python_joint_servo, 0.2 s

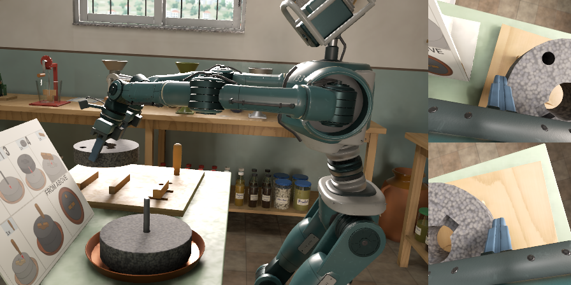R joints 92 8 -99 45 -100 69 -137, 698 -97 146, 40 -4 -92, -4 -100 3, 0. L joints 92 12 -99 48 -99 68 -139, 697 121 145, 40 4 -92, 2 -100 -4, 0. Torso joints 396. Base. Camera 265 1255 473, 7 -97 -22, -100 -9 5
right.servo_j([1.608, 0.138, -1.720, 0.792, -1.748, 1.197, -2.397])
right.gripper.move(0.000)
left.servo_j([1.614, 0.202, -1.732, 0.841, -1.735, 1.188, -2.425])
left.gripper.move(0.000)
torso.move(0.396)
base.move(0.000, 0.000, 0.000)

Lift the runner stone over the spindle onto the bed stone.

right.servo_j([1.673, 0.215, -1.706, 1.032, -1.749, 1.224, -2.266])
left.servo_j([1.681, 0.270, -1.718, 1.065, -1.735, 1.217, -2.293])
torso.move(0.397)
